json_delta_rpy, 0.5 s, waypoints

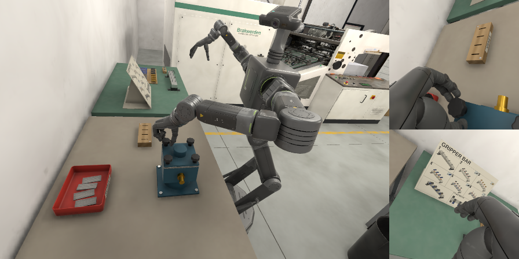R 331 -385 366, 0 0 -100, 100 0 0, 96, tips 15 -12 123, 21 106 124, 4 106 125, -13 107 122, -28 104 102. L 441 340 182, 0 0 -100, -82 57 0, 36, tips 15 -21 124, 24 -72 126, 6 -72 125, -10 -40 65, -21 -39 59. Base. Camera 373 945 641, -5 -84 -54, -99 -2 13

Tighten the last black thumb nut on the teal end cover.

{"right": {"position": {"x": -0.1, "y": 0.0, "z": 0.0}, "rotation": {"roll": 0.0, "pitch": 0.1, "yaw": 0.0}}, "left": {"position": {"x": -0.1, "y": -0.7, "z": 0.3}, "rotation": {"roll": 0.1, "pitch": 0.0, "yaw": 43.4}, "thumb": {"thumb_x": 0.1, "thumb_y": 0.0, "thumb_z": -0.8}, "index": {"index_x": 0.0, "index_y": 0.1, "index_z": 0.0}, "middle": {"middle_x": 0.0, "middle_y": -0.1, "middle_z": 0.0}, "ring": {"ring_x": 0.0, "ring_y": -0.1, "ring_z": 0.7}, "little": {"little_x": 0.3, "little_y": 0.0, "little_z": 0.2}}}
